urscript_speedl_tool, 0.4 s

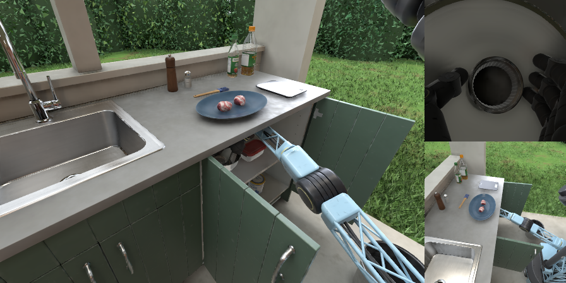R 42 706 897, -66 75 -9, -31 -16 94, 95, tips 0 -54 176, 30 64 178, 0 64 178, -30 58 178. Camera 764, 1 55 84, 100 -1 0

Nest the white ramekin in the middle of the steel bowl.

speedl(in_tool([0.019, 0.016, -0.020, -0.12, 0.21, 0.06]), a=5)
rq_move(98)
set_thumb([0.000, -0.002, -0.002])
set_index([0.000, -0.008, 0.000])
set_middle([0.000, -0.009, 0.000])
set_ring([0.000, 0.000, 0.000])
